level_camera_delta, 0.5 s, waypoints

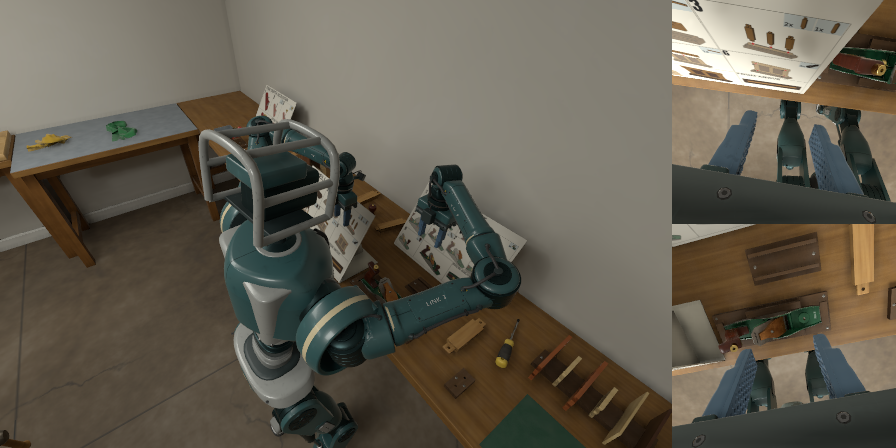R 281 652 709, -2 100 0, 58 1 -82, 54. L 22 705 865, -1 100 1, 49 1 -87, 50. Base. Camera 1826, 0 65 76, 100 0 0

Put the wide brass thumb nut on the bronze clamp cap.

R500500500 L500500500 B499532499
